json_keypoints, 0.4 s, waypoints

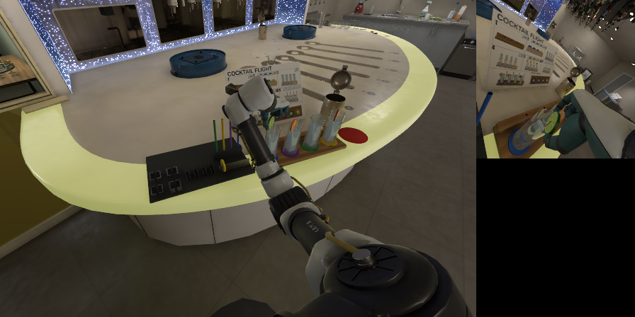R 506 -516 212, 8 -24 -97, 35 -90 25, 30, tips 15 16 124, 16 75 125, 7 45 62, -10 43 56, -22 42 51. Base. Head -35 41. Camera 65 -54 595, 60 -43 -67, -58 -81 0
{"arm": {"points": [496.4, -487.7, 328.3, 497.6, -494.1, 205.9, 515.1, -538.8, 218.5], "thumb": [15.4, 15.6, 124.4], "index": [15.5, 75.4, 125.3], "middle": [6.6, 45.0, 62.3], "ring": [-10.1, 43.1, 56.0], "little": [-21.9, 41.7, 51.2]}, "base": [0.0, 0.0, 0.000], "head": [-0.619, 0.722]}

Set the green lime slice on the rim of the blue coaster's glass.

{"arm": {"points": [497.5, -487.6, 311.4, 502.5, -501.4, 191.1, 514.6, -532.5, 200.2], "thumb": [17.3, 27.6, 122.4], "index": [15.5, 63.4, 123.3], "middle": [6.6, 45.0, 62.2], "ring": [-10.2, 43.4, 55.8], "little": [-21.2, 40.8, 51.8]}, "base": [0.2, 0.1, 0.000], "head": [-0.617, 0.722]}
